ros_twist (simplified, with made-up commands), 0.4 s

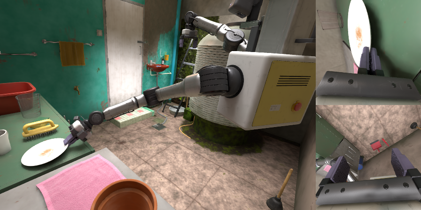R 593 72 520, 0 0 -100, 0 -100 0, 94. L 267 820 38, -28 77 -57, 19 -53 -82, 3. Base. Camera -454 614 497, 89 -30 -35, -29 -95 7

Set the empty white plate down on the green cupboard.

right_twist: {linear: {x: 0.000, y: 0.000, z: 0.000}, angular: {x: 0.00, y: 0.00, z: 0.00}}
right_gripper: {position: 0.094}
left_twist: {linear: {x: -0.001, y: 0.000, z: -0.033}, angular: {x: 0.00, y: 0.00, z: -0.02}}
left_gripper: {position: 0.000}
cmd_vel: {linear: {x: 0.000, y: 0.000}, angular: {z: 0.000}}
